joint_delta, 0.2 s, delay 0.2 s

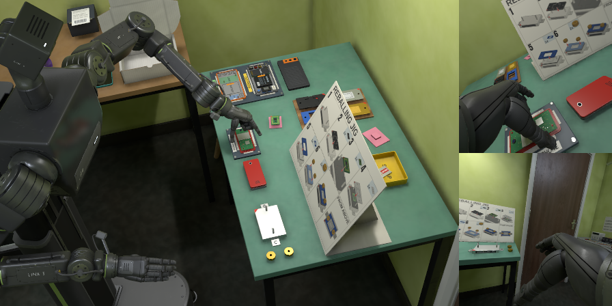R joints -52 18 -7 135 -22 -9 66, 302 -150 112, 52 50 -69, 85 -29 43, 81, tips 13 -10 103, 18 89 104, 3 90 105, -11 90 102, -24 88 86. L joints 18 77 -55 106 22 -32 90, 453 378 60, 11 -26 -96, -93 -37 -1, 56, tips 13 6 104, 13 -88 104, 5 -36 62, -8 -35 55, -18 -33 50. Torso joints 803. Base. Camera 752 -913 1404, -18 66 -73, 98 16 -10

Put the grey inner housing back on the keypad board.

R500501500500500500500500 L637322465551492154402505t500505499i501499499m500500500r500501501l500500500 B500500500
